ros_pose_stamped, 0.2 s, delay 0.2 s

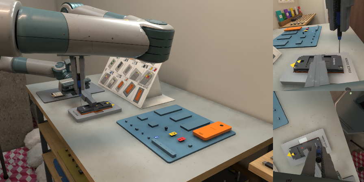R 447 -208 125, 0 0 -100, -55 84 -1, 13. L 505 -216 40, -27 -90 -33, -96 29 0, 0. Base. Camera -183 -811 402, 82 47 -33, 50 -87 0
right_pose: {position: {x: 0.4472, y: -0.2081, z: 0.1250}, orientation: {x: -0.285, y: 0.959, z: -0.003, w: 0.001}}
right_gripper: {position: 0.0126}
left_pose: {position: {x: 0.5050, y: -0.2160, z: 0.0397}, orientation: {x: 0.487, y: -0.656, z: 0.345, w: 0.462}}
left_gripper: {position: 0.0000}
base: {forward: 0.0000, left: 0.0000, turn_left: 0.000}

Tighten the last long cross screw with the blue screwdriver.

right_pose: {position: {x: 0.4522, y: -0.1960, z: 0.1268}, orientation: {x: -0.716, y: 0.698, z: -0.002, w: 0.000}}
right_gripper: {position: 0.0001}
left_pose: {position: {x: 0.5048, y: -0.2160, z: 0.0394}, orientation: {x: 0.487, y: -0.656, z: 0.345, w: 0.462}}
